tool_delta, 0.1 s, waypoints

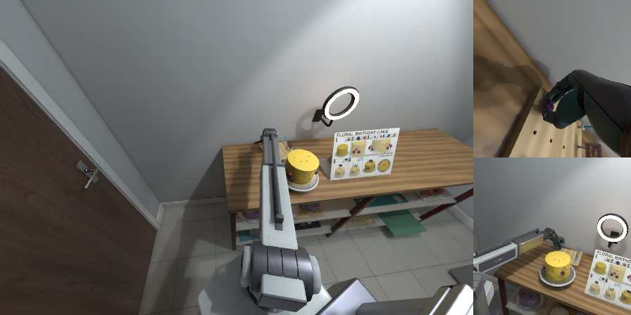R 211 766 880, 25 97 4, -17 0 98, 21, tips 15 29 122, 24 64 123, 6 65 123, -9 31 77, -18 32 69. Base. Camera 1655, 0 71 71, 100 0 0

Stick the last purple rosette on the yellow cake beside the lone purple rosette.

R500500500500500500486t501509498i500497499m500495498r500499495l502500494 B499500500
